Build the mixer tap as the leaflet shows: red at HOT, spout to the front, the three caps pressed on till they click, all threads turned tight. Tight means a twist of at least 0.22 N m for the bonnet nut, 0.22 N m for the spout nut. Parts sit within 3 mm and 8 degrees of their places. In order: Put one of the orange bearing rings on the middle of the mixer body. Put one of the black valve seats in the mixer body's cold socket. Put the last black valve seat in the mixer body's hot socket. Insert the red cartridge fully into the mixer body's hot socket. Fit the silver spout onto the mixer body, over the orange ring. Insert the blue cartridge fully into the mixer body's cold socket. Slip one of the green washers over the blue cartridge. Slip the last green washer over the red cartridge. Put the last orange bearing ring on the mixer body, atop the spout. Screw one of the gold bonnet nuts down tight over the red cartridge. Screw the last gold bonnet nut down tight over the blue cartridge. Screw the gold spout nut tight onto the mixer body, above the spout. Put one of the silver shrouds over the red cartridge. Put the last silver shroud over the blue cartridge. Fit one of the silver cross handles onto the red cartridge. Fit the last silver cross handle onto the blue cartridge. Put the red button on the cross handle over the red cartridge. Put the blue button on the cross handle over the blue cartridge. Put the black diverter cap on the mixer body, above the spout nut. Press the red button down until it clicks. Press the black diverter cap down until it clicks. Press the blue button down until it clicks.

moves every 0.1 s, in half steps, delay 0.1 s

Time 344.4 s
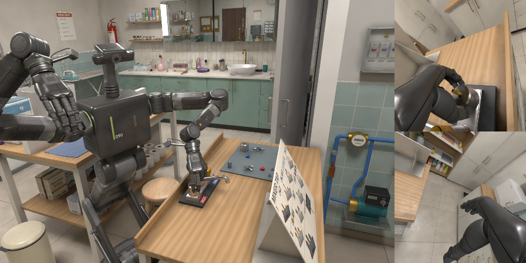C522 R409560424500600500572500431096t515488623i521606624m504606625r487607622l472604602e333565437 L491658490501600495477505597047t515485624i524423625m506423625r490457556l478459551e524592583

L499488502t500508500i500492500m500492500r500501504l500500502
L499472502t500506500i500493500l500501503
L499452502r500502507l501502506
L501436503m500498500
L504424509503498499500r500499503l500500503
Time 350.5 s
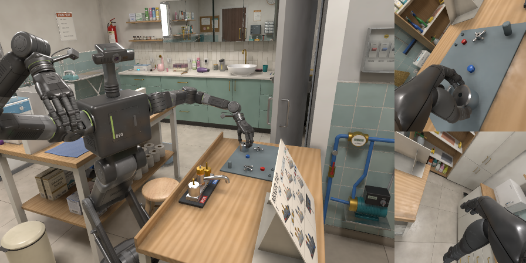C522 R409560425500600500572500431096t515488623i521606624m504606625r487607622l472604602e333565437 L562664602502600496448505586045t515484624i524424625m506424625r490460565l479461559e482603659

Lt501484498i499507499m500506498r500500497l500500498
Lt502477496i499510498m500510497
L501490498r500500497l501500497
L501474498500502500500t501478495i499512498m500512497r500500497e497508501
L490460485500504500500l501499498
L473452462500506500500r500500497l500500498
L453454434500508500500l500500498
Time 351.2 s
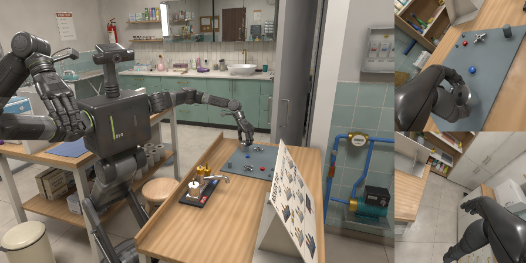C522 R409560425500600500572500431096t515488623i521606624m504606625r487607622l472604602e334565437 L561660601502600496450505586043t515482624i524425625m506425625r490460561l479460555e481604659

L440460415500508500500r500499497l500500498
L433466404500508500500
L429468402500510500500t502478495m500511497r500499498l500499498e506496497
L429470402500510500500e513498494
L429470402500510500500
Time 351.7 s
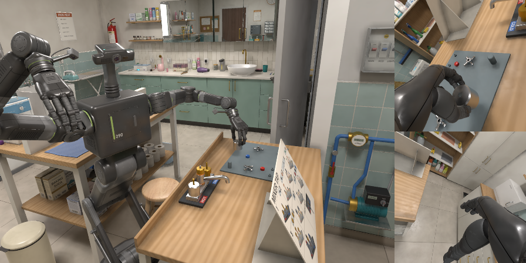C522 R409560425500600500572500431096t515488623i521606624m504606625r487607622l472604602e333565437 L545651579502600496457505590043t515482624i525425625m506425625r490459557l478459552e482602659

L429470402500510500500r500499499l500499499
L428468404500510500500
L430468405499510502500
L430468405499508502500r500499499
L431468403499508502500
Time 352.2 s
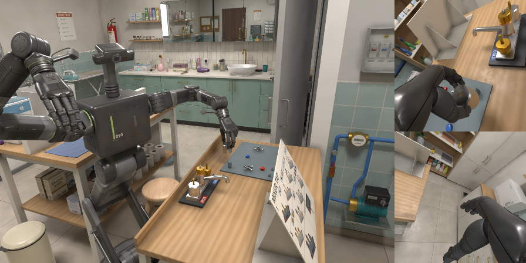C522 R408560425500600500572500431096t515488623i521606624m504606625r487607622l472604602e333565437 L529644558502600496463505593043t515482624i525425625m506425625r490458556l478458551e491598653

L429470402500510500500
L431470403500510500500
L429470402498510499500
L432476408498508499500
Re500500500 L437486416499508502500e559466416
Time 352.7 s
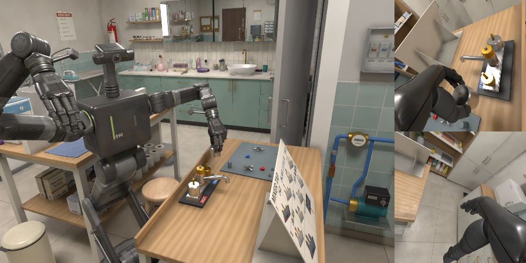C522 R409560425500600500572500431096t515488623i521606624m504606625r487607622l472604602e333565437 L513638536502600495470505595043t515482624i525425625m506425625r490458556l478458551e508592638

L455508438500506500500
L476530466500504500500
L491548488
L498548499
L501536503
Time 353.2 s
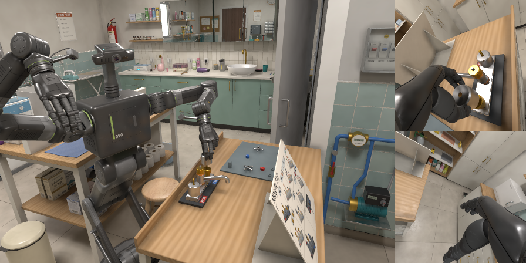C522 R409560425500600500572500431096t515488623i521606624m504606625r487607622l472604602e333565437 L505644525502600496474505596043t515482624i525425625m506425625r490458556l478458551e514590628

L501518503
hold
hold
hold
Lt503478495i498512498r499499500
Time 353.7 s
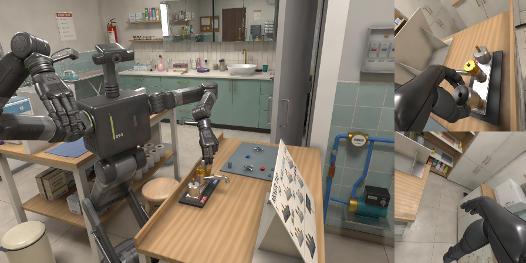C522 R409560425500600500572500431096t515488623i521606624m504606625r487607622l472604602e333565437 L505646525502600495474505596043t515482624i525425625m506425625r490458556l478458551e514591628

hold
hold
L502498501
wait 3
L499502497499500502500
L499508497
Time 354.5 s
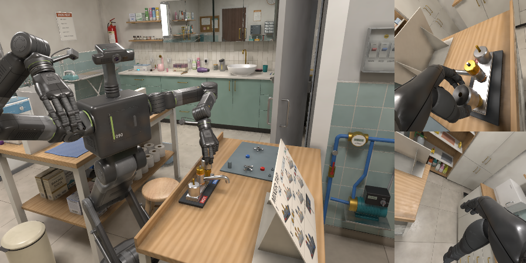C522 R409560425500600500572500431096t515488623i521606624m504606625r487607622l472604602e333565437 L505646525501600495474505596043t516482624i524425625m506425625r489457556l478458551e514591628

L499514497
L501516498
L500516500
L500518500
L500526500t500478496
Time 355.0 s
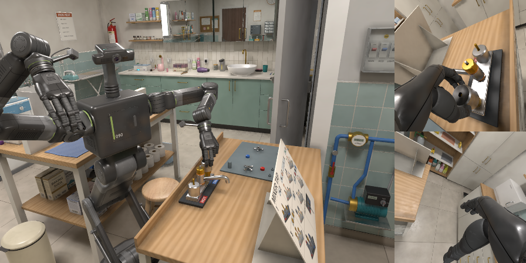C522 R409560425500600500572500431096t515488623i521606624m504606625r487607622l472604602e333565437 L505650525501600495474505596043t516482624i524425625m506425625r489457556l478458551e514592627

L500536500
L500536500
L500528500
L500516500
hold
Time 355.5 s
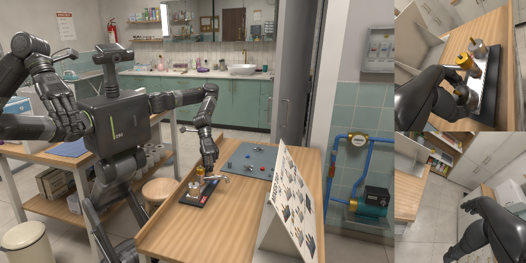C522 R409560425500600500572500431096t515488623i521606624m504606625r487607622l472604602e333565437 L505658525501600495474505596043t515483625i524425625m506425625r489457556l478458551e515594626

hold
hold
Lt501489498i499506499m500505499
L500498500t501500500i500501500m500501500
Lt500501500i500499500m500499500
Lt500501500i500498500m500498500
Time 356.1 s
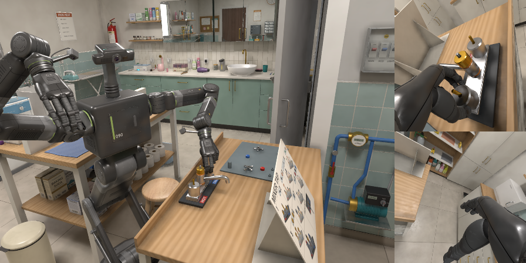C522 R409560425500600500572500431096t515488623i521606624m504606625r487607622l472604602e333565437 L505657525501600495474505596047t515485625i524423625m506423625r489457556l478458551e515594626

Lt500501500i500498500m500498500
L502496501t500502500i500497500m500497500
L502480501t500508500i500492500m500492500r500502503l501502502
L502460501t500507500m500493500r501503504l501503503
L500440500t500504500i499495500r500502507l501502505
L504434505
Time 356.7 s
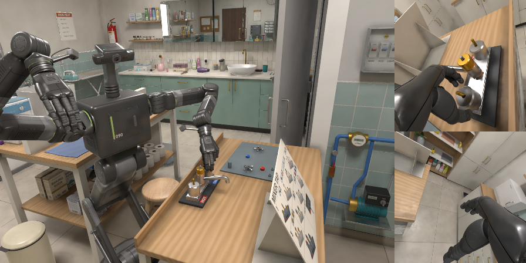C522 R409560425500600500572500431096t515488623i521606624m504606625r487607622l472604602e333565437 L505650525501600495474505596062t515492625i524415626m506415625r490460562l479461555e514593627

L526448527500498500500r500500504l500500503
L554472554500496500500
L578494577500494500500r500500502l500500502
L587506586r500500502
L591510591500494500500l501500502
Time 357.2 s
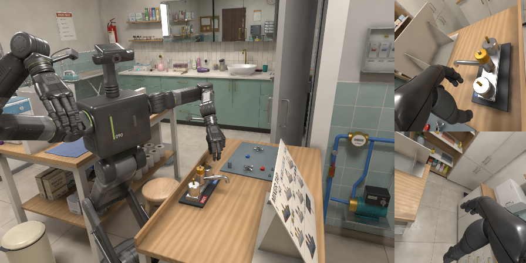C522 R409560425500600500572500431096t515488623i521606624m504606625r487607622l472604602e333565437 L518645537501600495471505596062t515492625i523415626m506415625r490460565l478461558e505594641

L589510590
L590510588502494501500e449516545
L588510587e458518534
L588510587501496498500
L588510587501496498500
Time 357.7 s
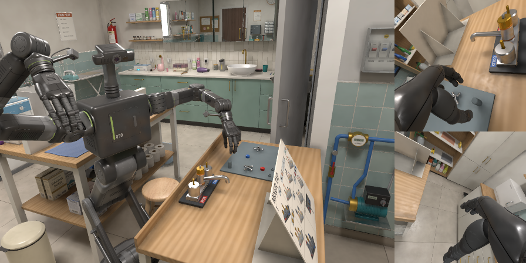C522 R409560425500600500572500431096t515488623i521606624m504606625r487607622l472604602e334565437 L538648558501600495467505594062t515492625i523415626m506415625r490460566l479461559e494598652

L590512588501494498500
L590510588501494498500
L588510587501494498500
L589510586
L591510587501496498500
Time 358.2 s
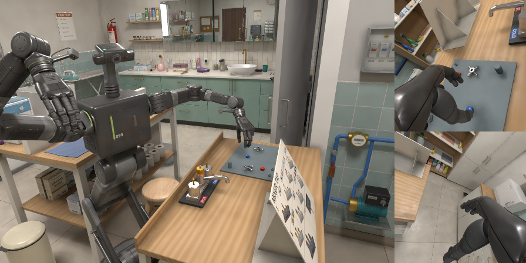C522 R409560425500600500572500431096t515488623i521606624m504606625r487607622l472604602e333565437 L559650580502600495463506593062t515492625i523415626m506415625r490460566l479461559e492598653

L589510586503496499500
L585508585503494499500
L578508577
L564506562501496498500
L545504542
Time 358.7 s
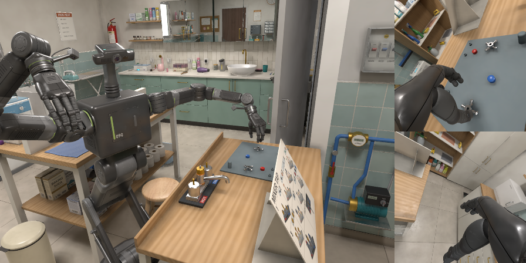C522 R409560425500600500572500431096t515488623i521606624m504606625r487607622l472604602e333565437 L580653600502600495460505591062t515492625i523415626m506415625r490460566l479461559e498596648

L524500523
hold
hold
hold
hold
hold
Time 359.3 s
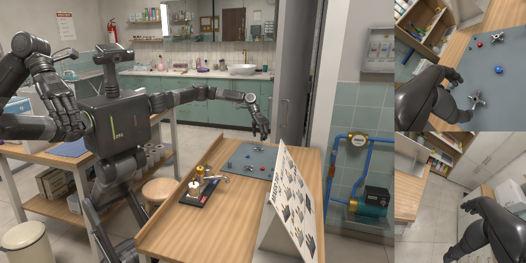C522 R409560425500600500572500431096t515488623i521606624m504606625r487607622l472604602e333565437 L582653602503600496460505591062t515492625i523415626m506415625r490460566l479461559e500596646

L499498497
L498498496
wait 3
L499510497t500496500i500504500m500505500
L500524496
L500534496t500496500i500504500
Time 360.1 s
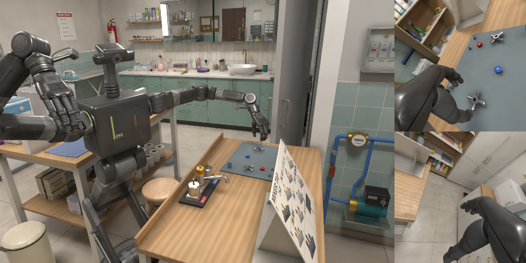C522 R409560425500600500572500431096t515488623i521606624m504606625r487607622l472604602e333565437 L581656601502600496460505591055t515488625i523419626m506419625r490460566l479461559e500596646

L501534494t500495500m500502500
L500534496499500502500t500499500
L500534496t500495499i500503499m500503499
L500536496t500501500i501500500m500499500
L499540497i500499500m500499500
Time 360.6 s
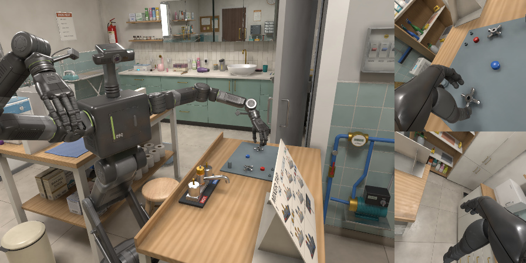C522 R409560425500600500572500431096t515488623i521606624m504606625r487607622l472604602e333565437 L582665601502600495460505591049t515485624i524421625m506421625r490460566l479461559e502596644

L499538497
L499534497
L499520497
hold
hold
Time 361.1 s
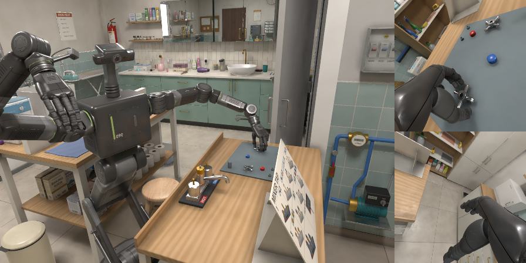C522 R409560425500600500572500431096t515488623i521606624m504606625r487607622l472604602e333565437 L582670601502600495459505591052t515487625i523420625m506420625r490460566l479461559e504596642

hold
Lt501497500i500503500m500503500
Lt500495500i500505500m500505500
Lm500505500
Lt500495500i500505500m500505500
Lt500495500i500505500m500505500
Li500505500m500505500
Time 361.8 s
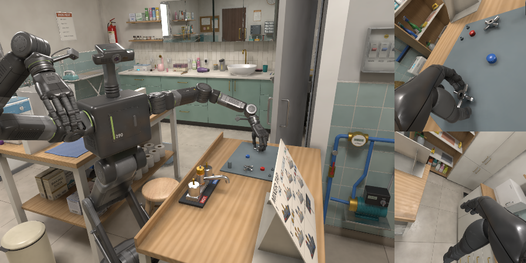C522 R409560425500600500572500431096t515488623i521606624m504606625r487607622l472604602e334565437 L581670601502600495459505591045t514485625i523426625m506426625r490460566l479461559e504596642

Lt501500500i500505500m500505500
Li500505500m500505500
Li500505500m500505500
Li500505500m500505500
Li500505500m500505500
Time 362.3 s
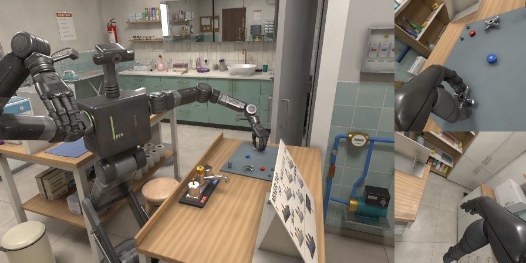C522 R409560425500600500572500431096t515488623i521606624m504606625r487607622l472604602e333565437 L582670601502600495460505591038t515486625i523433626m506433625r490460566l479461559e504596642

Li500505500m500505500
Li500506500m500505500
Li500506500m500505500
Lt500495500i500501500m500501500
Lt501490499i500502499m500502499r500500499l500500499
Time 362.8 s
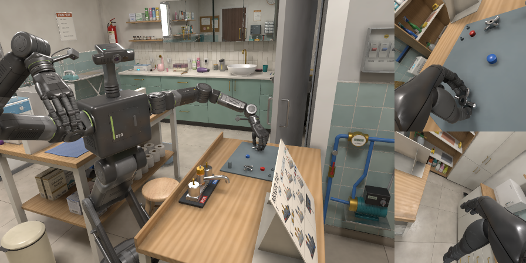C522 R409560425500600500572500431096t515488623i521606624m504606625r487607622l472604602e333565437 L582670601502600495460505591031t515486625i523441626m506441626r490460566l479461559e504596642

Lt501484498i499503498m500503498r500500497l500500498
Lt502479496i499507497m500506496l501500497
L499496497t501482497m499507497r500500497
L499482497t501482497i499509498m499509497r500500497l501499497
L497466494r500500497
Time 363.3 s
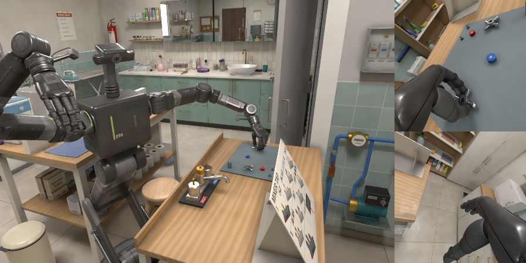C522 R409560425500600500572500431096t515488623i521606624m504606625r487607622l472604602e333565437 L581670601502600495460505591024t515480624i523441625m506441625r490460562l479461556e504596642

L483450477i499509497r500500497l500500498
L464444454t501482496r500500497l500500498
L443450431
L431462415e467508530
L425470406r500499498l500499499e475508520
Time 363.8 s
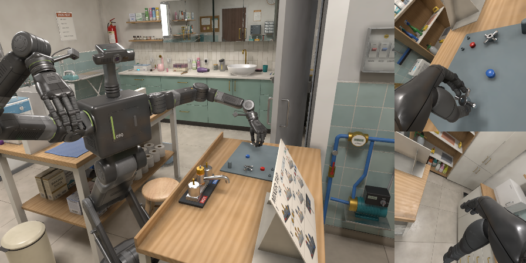C522 R409560425500600500572500431096t515488623i521606624m504606625r487607622l472604602e334565437 L573659590502600495460505591024t515481624i523443625m506442625r490460559l479460553e497596649

L424472404e481506512
L422470403e492500507
L422472403r499499499l500499499e500498500
L422474403500502500500e509496492
L424472404e514496487
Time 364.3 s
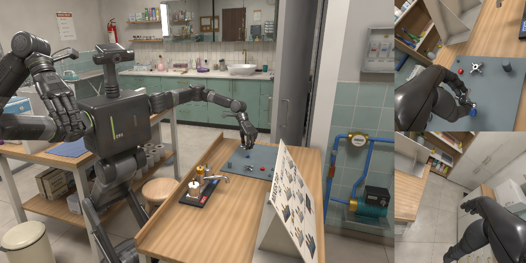C522 R409560425500600500572500431096t515488623i521606624m504606625r487607622l472604602e334565437 L555653567502600496460505591024t515481624i523443625m506442625r490458557l478459551e496597650

L422472403i499507498r500498499
L424472404
L422472403499500502500
L423474405
L425472406
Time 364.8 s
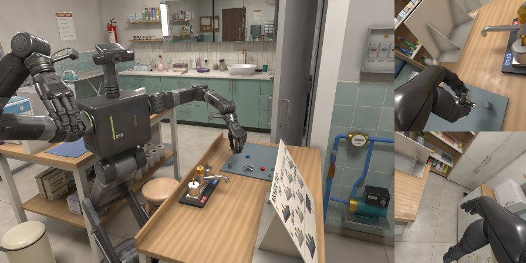C522 R409560425500600500572500431096t515488623i521606624m504606625r487607622l472604602e334565437 L537647545502600495461505592024t515480624i523442625m506442625r490457556l478459551e503595643

L425472406
Re500498500 L424472404e553474427
L424474404500502500500e554468413
L426472405
L425474406
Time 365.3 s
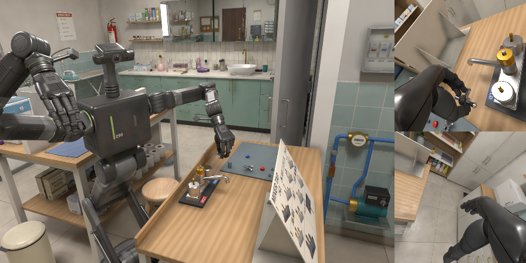C522 R409560425500600500572500431096t515488623i521606624m504606625r487607622l472604602e333565437 L521642524502600495461505592024t515480624i523442625m506442625r490457556l478459551e515589626

L423472405
L422474407e534464379
L423476405
L425484406
L430508414
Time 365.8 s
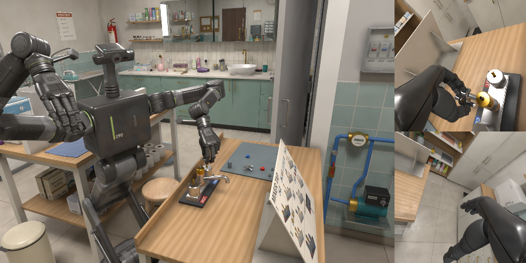C522 R409560424500600500572500431096t515488623i521606624m504606625r487607622l472604602e334565437 L503636502502600495461505592024t515480624i523442625m506442625r490457556l478459551e523582597

L438534428
L457546450
L475540472
L490524490
Lt500482496i499508497m499509496
